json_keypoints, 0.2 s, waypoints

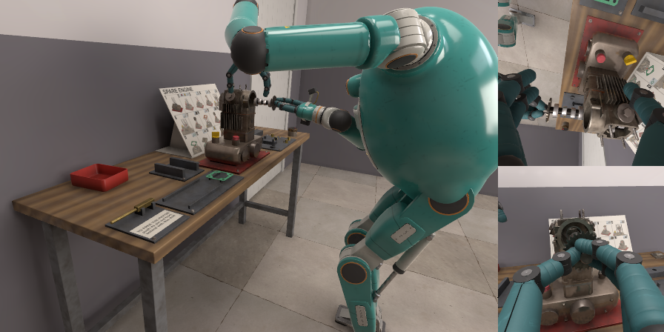R 423 -11 922, 98 -17 14, -17 -99 1, 0, tips 0 -8 144, 12 1 144, -12 14 147. L 487 114 972, 4 -25 -97, 99 17 0, 103, tips 0 61 146, 12 -60 147, -12 -60 147. Base. Camera 60 1031 1063, 39 -86 -33, -91 -42 4
{"right": {"points": [305.4, 8.5, 905.8, 424.2, -1.5, 922.3, 420.8, -21.2, 922.5], "thumb": [0.0, -7.5, 143.5], "index": [11.5, 1.2, 143.8], "middle": [-11.5, 13.9, 146.8]}, "left": {"points": [481.8, 144.1, 1088.5, 547.9, 124.2, 972.5, 426.3, 103.3, 972.5], "thumb": [0.0, 60.5, 145.9], "index": [11.5, -60.0, 146.5], "middle": [-11.5, -59.8, 146.9]}, "base": [0.0, 0.0, 0.000]}

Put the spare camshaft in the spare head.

{"right": {"points": [308.6, 8.1, 906.2, 427.3, -1.9, 923.4, 424.0, -21.6, 923.6], "thumb": [0.0, 16.5, 128.5], "index": [11.5, -2.9, 141.8], "middle": [-11.5, -19.1, 126.9]}, "left": {"points": [481.6, 144.1, 1088.6, 547.7, 124.2, 972.7, 426.1, 103.3, 972.6], "thumb": [0.0, 60.7, 145.8], "index": [11.5, -60.2, 146.9], "middle": [-11.5, -59.4, 147.0]}, "base": [-0.1, 0.0, 0.000]}
